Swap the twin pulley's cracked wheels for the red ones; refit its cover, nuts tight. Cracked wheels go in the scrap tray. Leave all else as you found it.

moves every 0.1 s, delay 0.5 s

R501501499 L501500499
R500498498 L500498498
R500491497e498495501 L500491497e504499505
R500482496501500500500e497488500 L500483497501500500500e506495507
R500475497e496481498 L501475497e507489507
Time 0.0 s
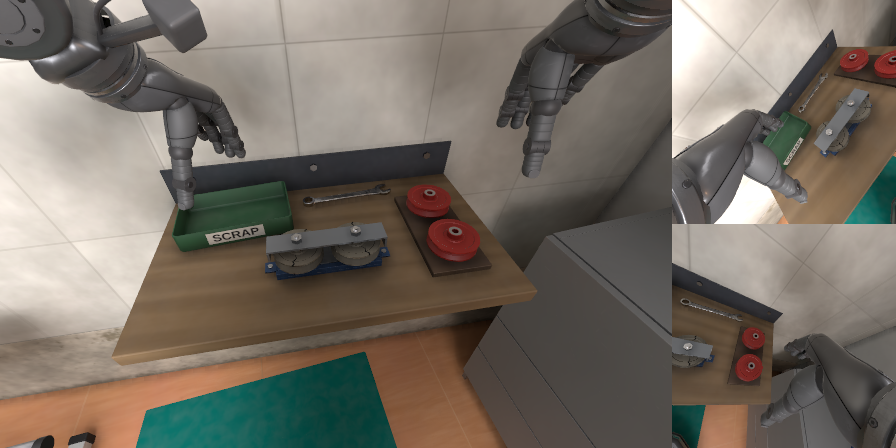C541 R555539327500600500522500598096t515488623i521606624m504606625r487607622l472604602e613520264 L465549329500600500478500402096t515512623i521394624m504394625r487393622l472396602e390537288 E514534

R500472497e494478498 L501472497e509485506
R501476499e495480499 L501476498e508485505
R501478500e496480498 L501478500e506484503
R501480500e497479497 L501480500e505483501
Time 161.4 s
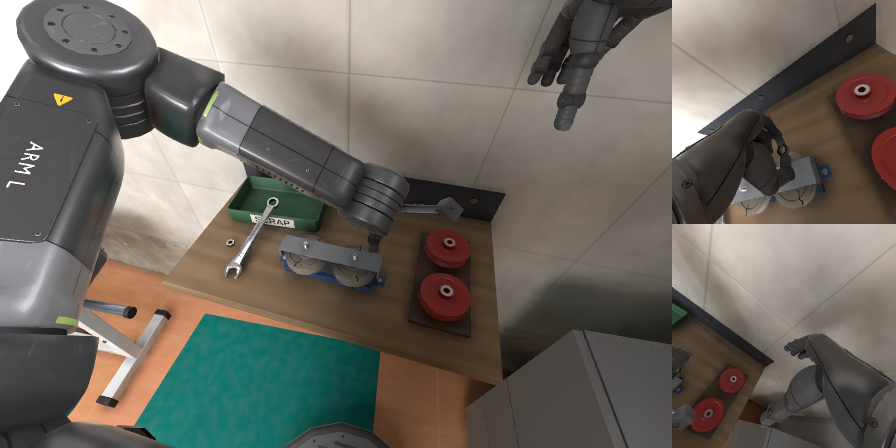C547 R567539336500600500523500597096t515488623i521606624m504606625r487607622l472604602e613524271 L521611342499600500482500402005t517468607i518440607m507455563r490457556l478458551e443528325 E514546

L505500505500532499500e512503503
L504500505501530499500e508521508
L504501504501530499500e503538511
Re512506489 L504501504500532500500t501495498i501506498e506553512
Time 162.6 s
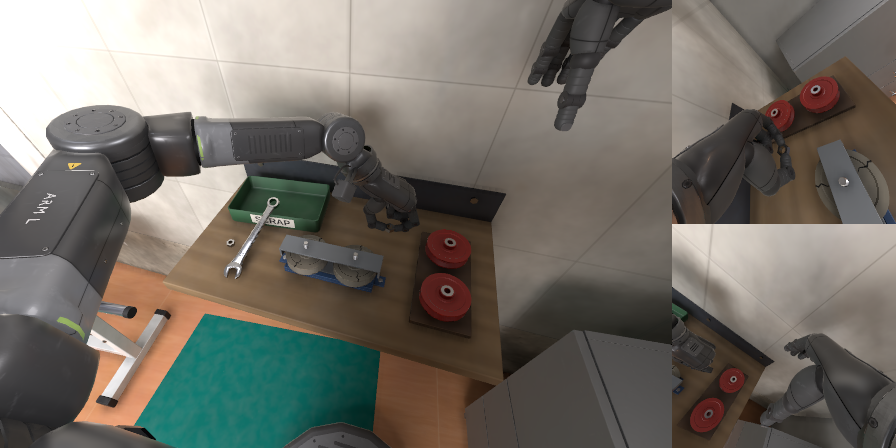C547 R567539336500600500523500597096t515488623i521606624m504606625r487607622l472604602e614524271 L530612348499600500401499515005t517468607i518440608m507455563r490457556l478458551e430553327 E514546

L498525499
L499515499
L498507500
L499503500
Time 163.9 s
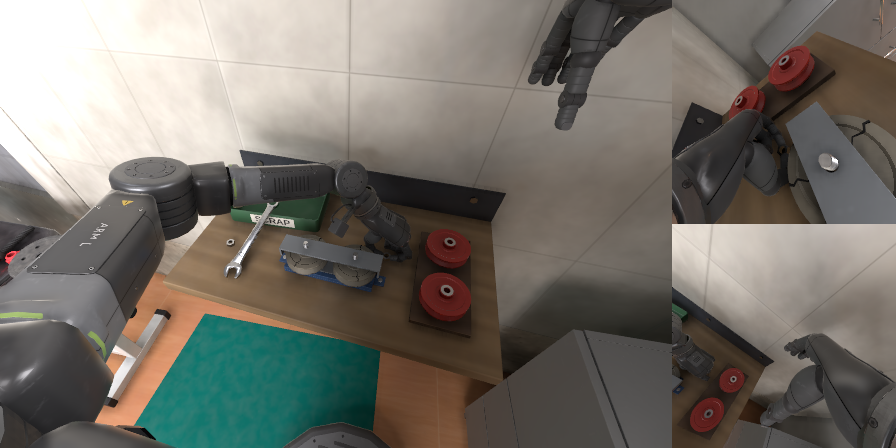C547 R567539336500600500523500597096t515488623i521606624m504606625r487607622l472604602e614524271 L530636348500600501404500528005t518468606i518441607m507455563r490457556l478458551e436571327 E514546

Lt499511501i498488501m500501505r500502504l500502504
Lt497517502i497481500m500500506r500501503l500501503
Lt497518501i497479500m500500507r500502507l501502506
Lt498514500i498483499m500500506r500501504
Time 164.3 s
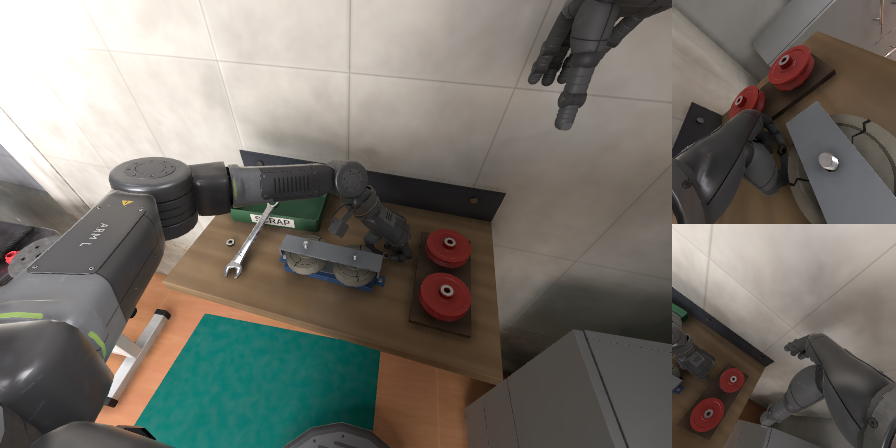C547 R567539336500600500523500597096t515488623i521606624m504606625r487607622l472604602e614524271 L530636348500600500404500528007t518469606i518439607m507455563r490457556l478458551e436571326 E514546

Li499493500m500501505r500500504l500500503
Li500504501r500500502l500500502
Li501507501r500500502l500500502
Lt501503499i501506501r500500502
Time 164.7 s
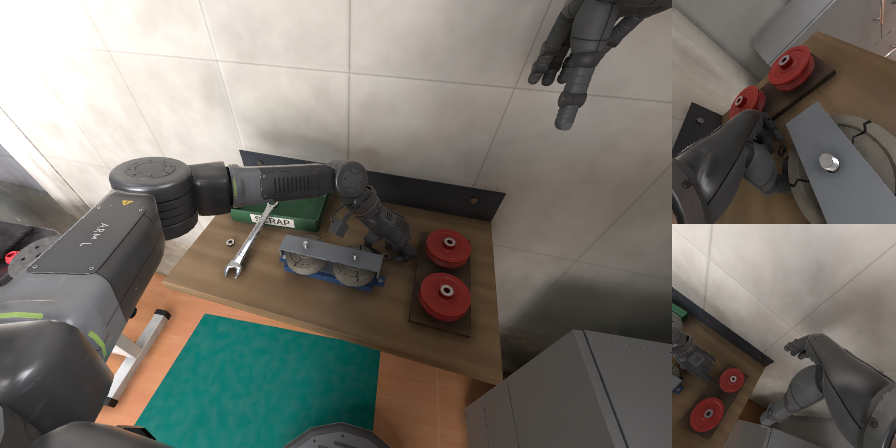C547 R567538336500600500523500597096t515488623i521606624m504606625r487607622l472604602e613524271 L530636348500600501404500528026t516481607i516425607m507456568r490458559l478459554e436571327 E514546

Li500503500r500500502
Lt502502499r500501501
L496500500t502501499i500501500r500501501l501501501
L496492500
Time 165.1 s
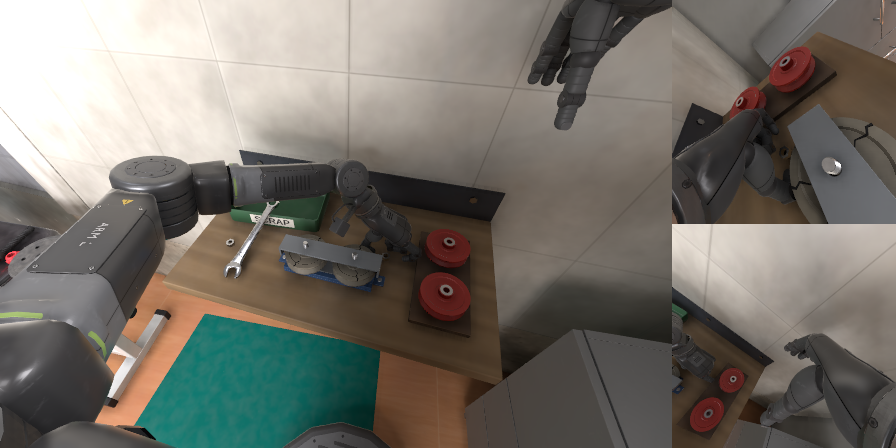C547 R567539336500600500523500597096t515488623i521606624m504606625r487607622l472604602e613524271 L531635348499600501404499528037t514489608i515417607m507457574r490459564l478460558e436570327 E514546

L497478500t502500499
L499464499t501497499
L497456498500498499500t500496499e504472504
L495455498500494500500e501469503
L487464497500484500500e492467501
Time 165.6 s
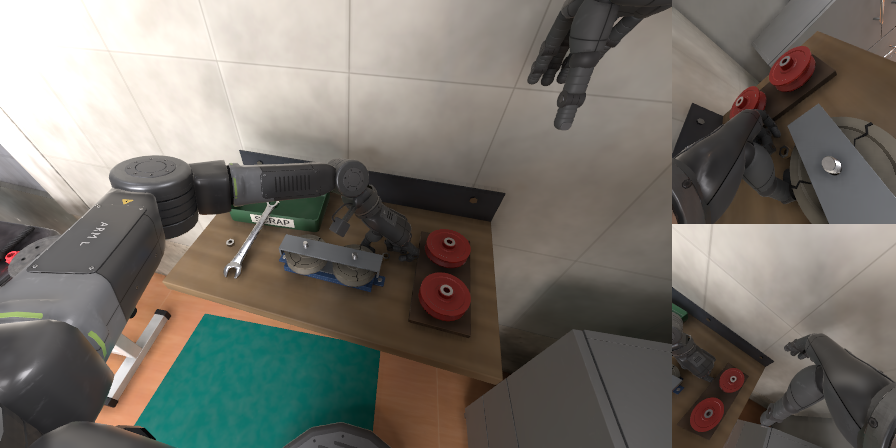C547 R567539336500600500523500597096t515488623i521606624m504606625r487607622l472604602e613524271 L530635348499600501404499528035t515488608i516421607m507457574r490460566l478461559e436570327 E514546

L479476495500471500500
L472487493500463500500
L472492492499462499500
L472495492499462499500e486482494
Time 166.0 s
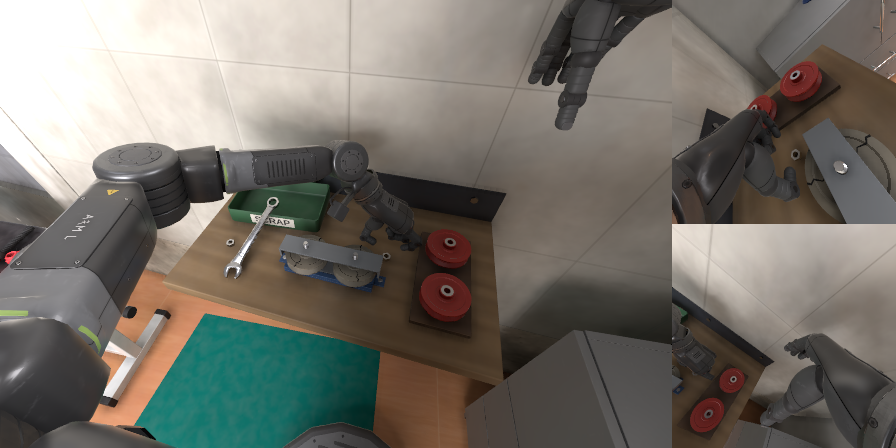C547 R567538335500600500523500597096t515488623i521606624m504606625r487607622l472604602e614524271 L530623348500600501404500527032t516486607i516422608m507457574r490460566l479461560e434564327 E514546

L472495492499460500500e486501495
L471496493500458500500e491510497
L469494493500455500500
L468494493500454500500
